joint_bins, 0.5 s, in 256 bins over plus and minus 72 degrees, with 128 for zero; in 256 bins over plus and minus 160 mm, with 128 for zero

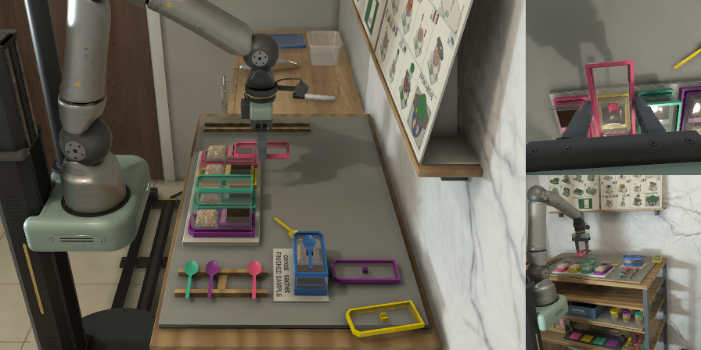R joints 11 6 8 115 -1 58 -3, 444 -27 115, 1 0 -100, 0 -100 0, 58. Torso joints 418. Base. Camera 458 -1236 799, -1 85 -53, 100 1 0

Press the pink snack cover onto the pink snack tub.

117 113 138 149 131 122 148 106 128 128 128 128
